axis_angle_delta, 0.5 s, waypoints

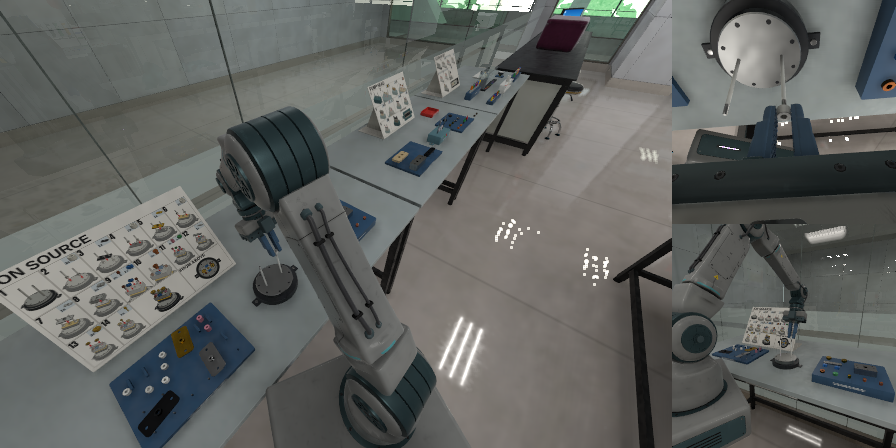R 474 121 150, -32 -19 -93, 50 -87 0, 13. Base. Camera -1 120 697, 65 -26 -71, -37 -93 0

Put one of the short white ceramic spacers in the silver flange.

position: 0.1 -0.2 -1.3; rotation: 0.90 0.45 -0.01 4.3; gripper: 0.8
base: 0.0 0.0 0.0
